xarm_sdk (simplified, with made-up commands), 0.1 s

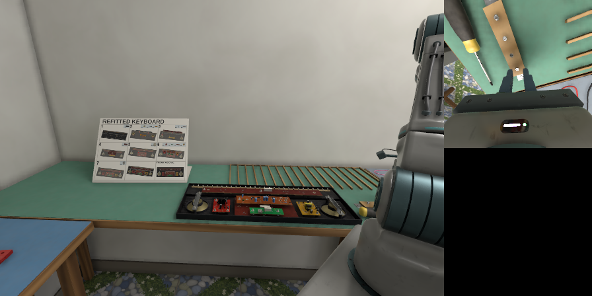R 131 -478 49, 0 -1 -100, 52 -86 1, 21. Base. Camera 45 465 445, 71 -63 -30, -66 -75 1
arm.set_servo_cartesian([131.4, -477.6, 48.8, 179.6, 0.2, 31.1])
arm.set_gripper_position(165)
base.move(0.0, 0.0, 0.0)

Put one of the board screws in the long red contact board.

arm.set_servo_cartesian([131.7, -476.3, 42.7, 179.6, 0.2, 31.1])
base.move(0.1, 0.0, 0.0)
